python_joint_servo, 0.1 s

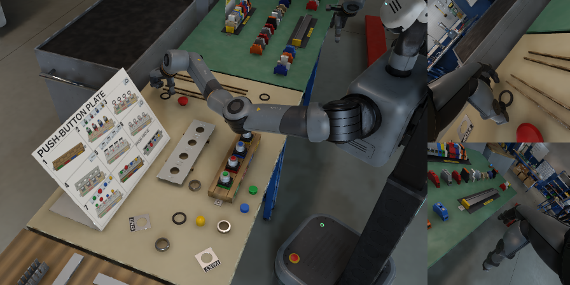R joints 75 120 -72 123 -106 77 -100, 442 -430 152, 0 0 -100, 58 -82 0, 96, tips 17 -13 122, 29 106 123, 6 107 125, -18 107 121. L joints 65 32 -49 50 49 -57 28, 808 220 31, 1 0 -100, -100 1 -1, 30, tips 17 -14 108, 27 -78 109, 6 -44 75, -13 -40 67. Torso joints 619. Base. Camera -191 1018 991, 48 -52 -71, -74 -67 0
right.servo_j([1.309, 2.097, -1.252, 2.140, -1.847, 1.342, -1.739])
right.gripper.move(0.096)
right.move_thumb(0.017, -0.013, 0.122)
right.move_index(0.029, 0.106, 0.123)
right.move_middle(0.006, 0.107, 0.125)
right.move_ring(-0.018, 0.107, 0.121)
left.servo_j([1.138, 0.567, -0.849, 0.877, 0.850, -0.994, 0.496])
left.gripper.move(0.030)
left.move_thumb(0.017, -0.014, 0.108)
left.move_index(0.027, -0.078, 0.109)
left.move_middle(0.006, -0.044, 0.075)
left.move_ring(-0.013, -0.040, 0.067)
torso.move(0.619)
base.move(0.000, 0.000, 0.000)

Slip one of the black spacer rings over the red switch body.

right.servo_j([1.309, 2.096, -1.252, 2.139, -1.846, 1.342, -1.740])
left.servo_j([1.141, 0.553, -0.857, 0.852, 0.840, -0.976, 0.499])
left.move_thumb(0.017, -0.014, 0.109)
